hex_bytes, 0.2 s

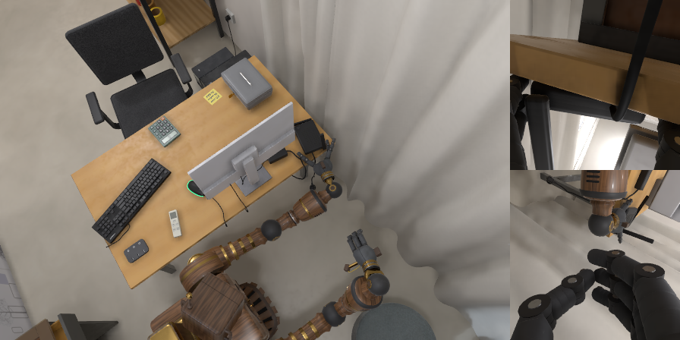R 233 1507 307, -16 51 84, -56 -75 35, 0, tips 0 -9 145, 23 2 146, 0 6 147, -23 2 146. L 94 1651 765, -34 5 94, -93 12 -34, 126, tips 0 76 145, 23 -73 147, 0 -72 147, -23 -103 129. Camera 2428, -11 92 37, 99 12 0

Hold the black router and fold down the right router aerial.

800800800800800800FFC80080080080080080080080080080080080081F8088027F57FB7FD0008008008008008008008007E07F9800800800
